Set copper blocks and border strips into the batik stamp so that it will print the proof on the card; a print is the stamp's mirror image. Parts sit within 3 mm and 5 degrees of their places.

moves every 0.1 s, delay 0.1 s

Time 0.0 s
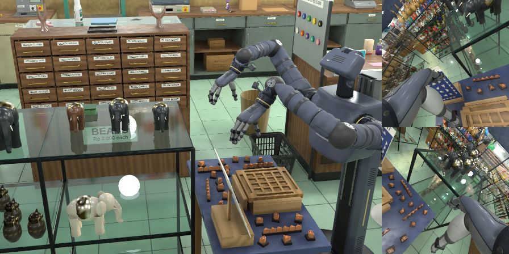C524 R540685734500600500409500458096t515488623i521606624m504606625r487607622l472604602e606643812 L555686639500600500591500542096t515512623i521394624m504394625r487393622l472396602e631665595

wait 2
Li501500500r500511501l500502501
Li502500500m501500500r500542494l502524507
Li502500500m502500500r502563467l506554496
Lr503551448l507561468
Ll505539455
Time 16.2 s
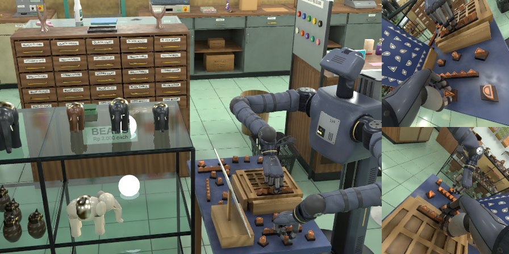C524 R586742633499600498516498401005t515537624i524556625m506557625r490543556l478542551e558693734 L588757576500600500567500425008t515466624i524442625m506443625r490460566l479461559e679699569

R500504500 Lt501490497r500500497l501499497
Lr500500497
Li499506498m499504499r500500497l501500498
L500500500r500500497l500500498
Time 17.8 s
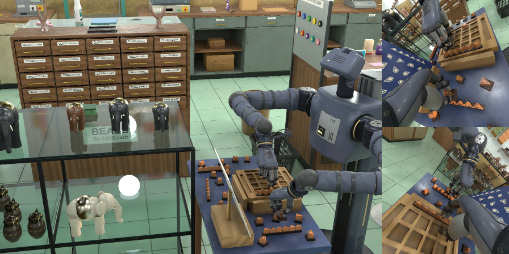C524 R577735641499600498508498400025t515527624i524567625m507567625r490541562l478540556e556688744 L585743599500600500566500425005t515464624i524443625m506445625r490458556l478458551e677693569

R463507532501511499500r500500502l500500502e498501536 L494488538501501501500
R464508532501512500500r500500502 L494488537
R464508531500512500500r500500502 L495488537
R464509532500513500500l501500502 L495488538
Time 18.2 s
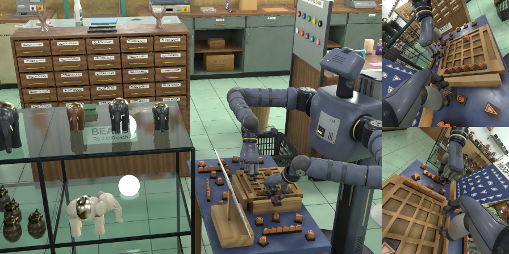C524 R562738655499600498490498400025t515527624i524567625m507567625r490541565l478540558e556690759 L583738615499600501565501424005t515464624i524443625m506445625r490458556l478458551e671692569

R463508532501513500500r500499501 L495488538500501500500e482492503
R463508531501512500500r500499501 L495489538e482489504
R463509531500511500500 L495491538
R464510531500511500500 L495496536
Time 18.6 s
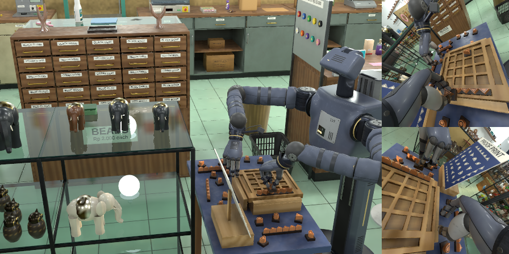C524 R546742669500600499472499404025t515527624i524567625m507568625r490540566l479539560e558692772 L581733632499600501565501424005t515464624i524443625m506445625r490458556l478458551e663688571

R467514528501509500500e506502522 L496507529501501501500
R472520524501507500500 L498516519
R483520514500505500500 L499517508
R493517506500503500500 L500512502
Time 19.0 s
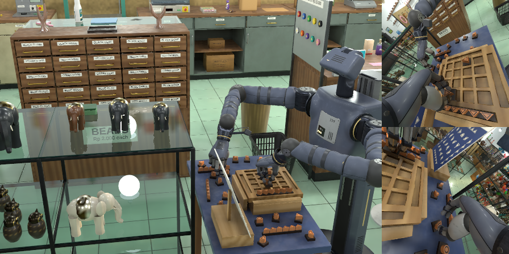C524 R534750679500600499461499408025t515527624i524567625m507568625r490540566l479539560e560694779 L579738641498600501564502423005t515464624i524443625m506445625r490458556l478458551e657690573

R499509501 L500506500
hold
hold
R500500500
R500501500t500504500i500497500m500496500
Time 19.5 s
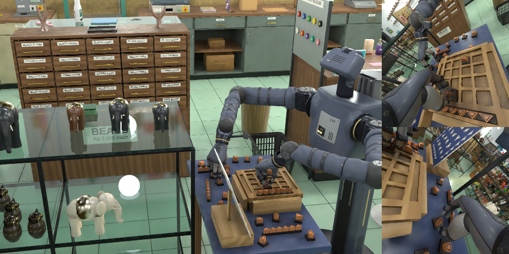C524 R534752679500600499461499408025t515527624i524567625m507568625r490540566l479539560e560695779 L579739641498600502564502423005t515464624i524443625m506445625r490458556l478458551e657691573

R500509501i500496500m500495500 L500501500501501500500
R501515501500501500500t500504500i500496500m500495500 L500503499502502500500
R501513501t500504500i500496500m500495500 L500505499
R500507500i500496500m500495500 L500507500
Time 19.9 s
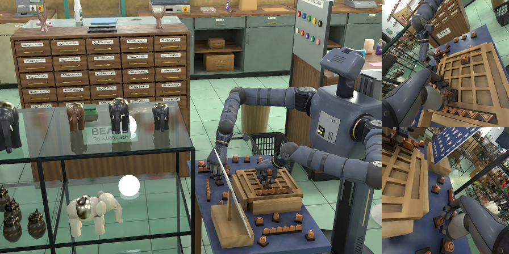C524 R534756679500600499460499408016t515531624i524563625m507562625r490540566l479539560e560697779 L579740641498600503563504422005t515464624i524443625m506445625r490458556l478458551e658692573

R500503500t500499500i500496500m500495500 L501508500
Ri500495500m500494500 L501507500
Ri500495500m500494500
Ri500494500m500494500
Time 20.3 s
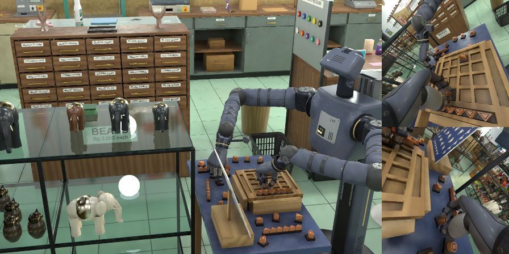C524 R534757679500600499460499408013t515529625i524559626m507557626r490540566l479539560e560698779 L579743641498600503563504422005t515464624i524443625m506445625r490458556l478458551e658693573

Ri499494500m499494499
Rm499497499
R500499501t500507499i499497499m499497498r500500499 Lt500494498i498506498m500503498
R500492501500499500500t501512497i499496497m500495497r500500497l500500498 L500500500t500498499i499502499m500501499
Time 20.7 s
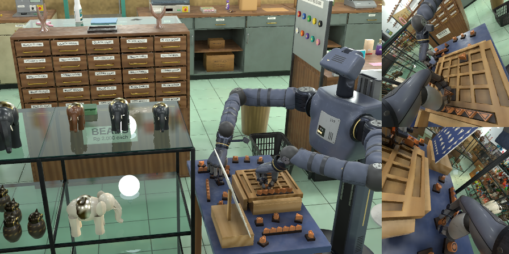C524 R534757679500600499460499408011t515527625i524555627m506553626r490540566l479539560e560697779 L579743641498600503563504422005t515464624i524443625m506445625r490458556l478458551e658693573

R500483500500497500500t501513497 L500499500t500501500i500499500m500499500
R504472497500492501500r500500497l501500497 Lt500502500i500498500m500498500
R509464495500486501500i498495498r500500497 L500497500t500503500i500497500m500496500
R515467493500483500500t500511497l501501498e498486496 L500490500t500504500i500496500m500495500
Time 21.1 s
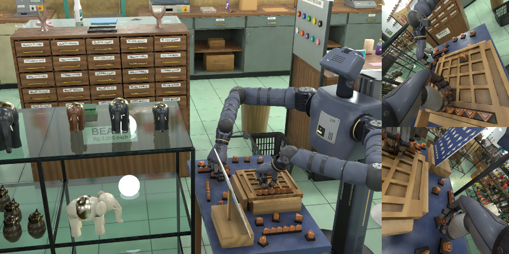C524 R535749679499600499468499405009t516530624i524556625m506553625r490540563l479539557e560694780 L579743641498600503563504422009t515466624i524441625m506443625r490458556l478458551e658693573

R521475491500482499500t500512497i498494498m499495497r500500497l500500498e497489493 L501484498500499500500t500506500i500493500m500491500r500500503l500501504
R524485489500482500500m499494497l500500498 L508484486500493500500t500504500i500495500m500493500r500501504l500501503
R525491487500482500500r500501497l500500498 L516488473500488500500t500502501r500502507l501502506
R526494487500483500500i499493498r500501497l500501498 L520496466500485500500m501499501r500500504l500500503e540495490
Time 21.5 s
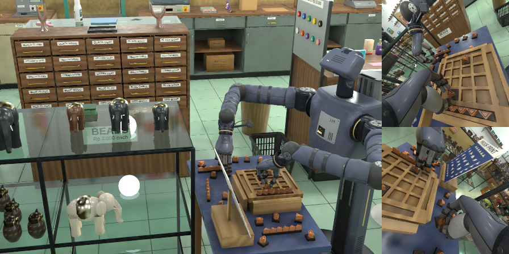C524 R544739675499600499494499400009t516531624i524556626m506553625r490540560l479540554e559691776 L581737637498600503568504427022t514471624i524435625m506435625r490458559l478459554e665690571

R526496488500483500500 L521505465500483500500r500500504l500500503e540496493
R524497489499482499500m500495498r500501498l500501498 L519509467499483499500t501500500r500500502l500500502
R523497489499482499500 L517509470499483499500r500500502
R523497489500482500500 L516508471499483499500r500500502
